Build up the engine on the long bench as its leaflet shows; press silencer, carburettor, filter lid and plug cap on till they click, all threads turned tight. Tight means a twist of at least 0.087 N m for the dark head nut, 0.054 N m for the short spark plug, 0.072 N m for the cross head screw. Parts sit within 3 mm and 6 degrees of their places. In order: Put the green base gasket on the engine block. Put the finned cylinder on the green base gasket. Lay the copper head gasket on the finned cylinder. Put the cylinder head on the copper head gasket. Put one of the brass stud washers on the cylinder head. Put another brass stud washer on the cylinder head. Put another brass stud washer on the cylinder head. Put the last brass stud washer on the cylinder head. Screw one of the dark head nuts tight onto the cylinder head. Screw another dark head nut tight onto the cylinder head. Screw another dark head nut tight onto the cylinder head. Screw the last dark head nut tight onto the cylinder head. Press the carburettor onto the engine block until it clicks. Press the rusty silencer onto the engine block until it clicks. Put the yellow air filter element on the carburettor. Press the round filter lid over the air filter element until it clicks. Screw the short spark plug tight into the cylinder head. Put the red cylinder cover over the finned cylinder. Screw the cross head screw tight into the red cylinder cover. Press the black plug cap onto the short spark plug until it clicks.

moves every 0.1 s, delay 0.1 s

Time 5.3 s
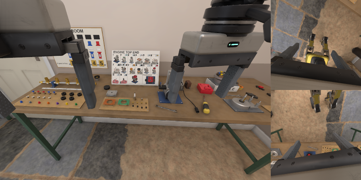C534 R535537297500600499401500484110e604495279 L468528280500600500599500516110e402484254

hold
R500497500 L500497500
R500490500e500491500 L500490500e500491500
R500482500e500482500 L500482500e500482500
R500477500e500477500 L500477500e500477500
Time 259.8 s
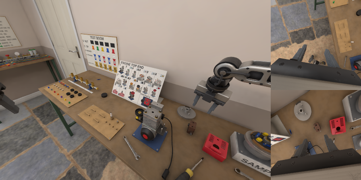C534 R580588341503599514563509423069e620525274 L397560306485595526589502546062e372531232

R503528504496552507500e493502512
R503529504496552506500
R503531504495551505500
R503534505495548503500
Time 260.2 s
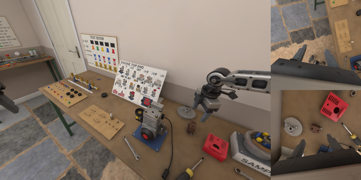C534 R581601343501600505489506401073e617526280 L397560306485595526589502546062e372531232

R502535505496543502500
R501529503498527501500
R501520501499510501500
R501510500500502500500
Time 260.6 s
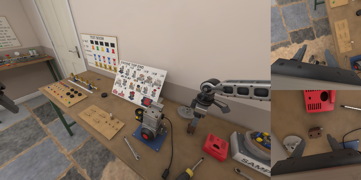C534 R582614344500600500442500418073e613530286 L397560306485595526589502546062e372531232

hold
hold
hold
R500505501500499500500
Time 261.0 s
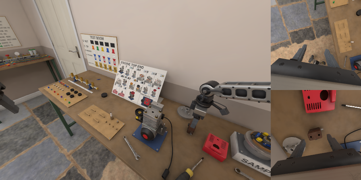C534 R582616344500600500441500419073e613531286 L397560306485595526589502546062e372531232

R501511502500498500500
R502518501500497500500
R502522501
R501517501
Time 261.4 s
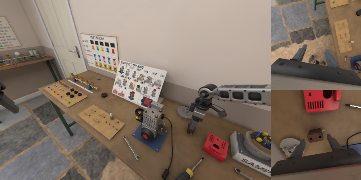C534 R583622345500600500444500417073e612533288 L397560306485595526589502546062e372531232

R500509501
R500504500
hold
hold
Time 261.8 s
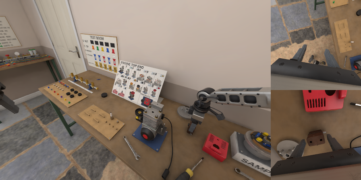C534 R583626345500600500444500417073e611535289 L397560306485595526589502546062e372531232

R500499500500499500469
hold
R500500500
hold
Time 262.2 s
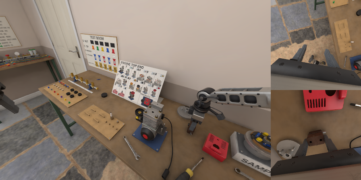C534 R583625345500600500445500417053e611535289 L397560306485595526589502546062e372531232

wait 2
R500495500
R500489500500499500500
R498478500501490500500
R497470499500479500500
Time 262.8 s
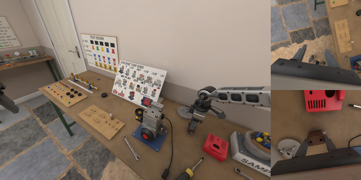C534 R583622345500600500447500415053e611534288 L397560306485595526589502546062e372531232

R495470498500465500500
R494475498500455500500
R493479498500450500500
R493481497500449500500
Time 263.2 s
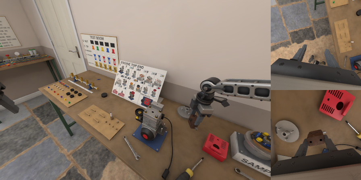C534 R580611344500600500500500400053e614531285 L397560306485595526589502546062e372531232

R492484497500449499500
R491485497500448499500
R490486497500448500500
R491487496500449500500e501495498
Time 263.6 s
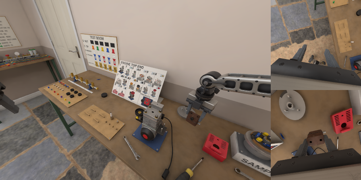C534 R577604343500600500570500429053e614530284 L397560306485595526589502546062e372531232

R491488497500449500500e500494499
R490489496500449500500e499497501
R489490496500449500500e499498501
R489490496500449500500e498496502
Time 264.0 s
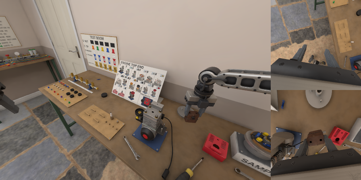C534 R573599341500600500600500497053e614528284 L397560306485595526589502546062e372531232

R490490496500449500500e498496502
R490491496500449500500
R489492496500449500500
R488492496500449500500
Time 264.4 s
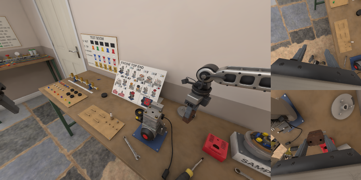C534 R568595340500600500574500567053e614527285 L397560306485595526589502546062e372531232

R488492496500448500500
R488493496501448500500e497497503
R488494496500449500500e496496504
R488493496500449500500e496496504
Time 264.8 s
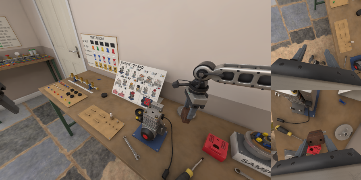C534 R563592338500600500506500600053e613526286 L397560306485595526589502546062e372531232

R488493495500449500500e496497504
R487494495500449500500e496498504
R486495495500449500500e495498505
R486495495500449500500e495498505
